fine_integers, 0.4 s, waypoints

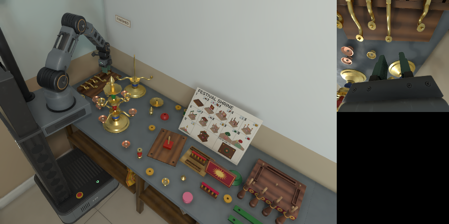R 496 193 911, 1 -1 -100, 90 44 0, 30. Base. Camera -258 -1023 1879, 56 44 -70, 68 -73 9
49592,19297,91059,16481,26591,-64,3047,0,0,0

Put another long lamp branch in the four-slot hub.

46002,28474,84456,19936,25645,1435,3048,-2,0,0
